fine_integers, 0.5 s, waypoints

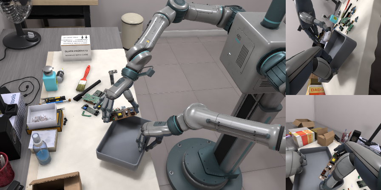R 625 188 144, -11 45 -89, 93 36 7, 93, tips 16 -15 120, 21 104 119, 3 104 124, -14 103 119, -38 120 81. L 547 281 75, 31 26 -91, -85 51 -14, 0, tips 15 -38 122, 21 -52 120, 4 -53 123, -12 -55 119, -27 -55 107. Camera 681 727 766, -17 -71 -69, -99 15 8
62538,18777,14433,-15332,-22858,-4592,9310,1636,-1490,12035,2118,10394,11885,282,10431,12422,-1356,10284,11934,-3834,12044,8114,54677,28128,7494,-13763,23583,1030,0,1508,-3833,12199,2077,-5248,12039,424,-5258,12314,-1203,-5452,11884,-2686,-5499,10712

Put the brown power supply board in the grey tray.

59751,22413,14310,-12634,-24098,-4048,8907,1493,-806,12235,2123,10458,11905,307,9924,12518,-1326,9964,11994,-3854,12056,8104,54888,28577,7494,-10539,25178,140,0,1655,-5722,11431,2017,-4301,11651,482,-4537,11936,-1159,-5303,11786,-2735,-5509,10735
